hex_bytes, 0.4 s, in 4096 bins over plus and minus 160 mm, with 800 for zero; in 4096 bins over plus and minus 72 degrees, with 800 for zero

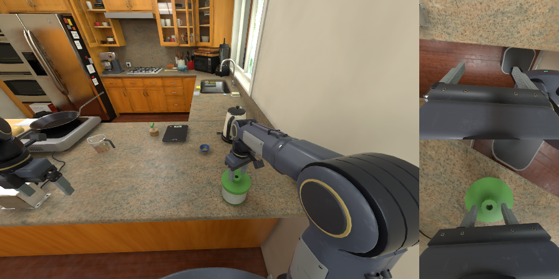R 116 470 380, 0 100 0, -85 0 -52, 55. L -494 387 248, 0 100 0, 100 0 3, 110. Base. Head -2 37. Camera 1529, 0 60 80, 100 0 0

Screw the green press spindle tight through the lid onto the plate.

8057FE6748028025707FC800800800800800800000800800800800800
